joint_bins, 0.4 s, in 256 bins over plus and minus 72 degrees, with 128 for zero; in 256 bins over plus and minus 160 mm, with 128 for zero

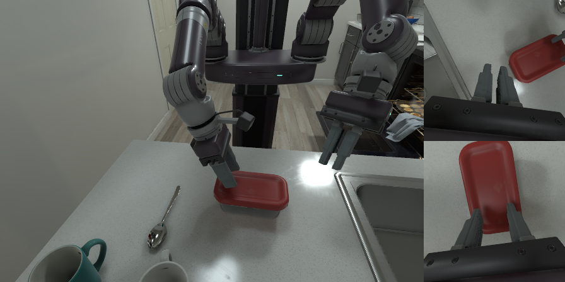R joints -6 75 -15 60 -154 -60 -95, 621 -50 101, 0 38 -93, 100 -3 -1, 42. L joints 2 40 10 80 42 28 107, 639 142 177, 45 -29 -84, -59 -81 -3, 13. Torso joints 808. Camera 978 -11 450, -80 -18 -58, -18 98 -5

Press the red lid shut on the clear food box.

122 134 129 120 131 129 132 35 128 128 128 128 128 128 128 36 128
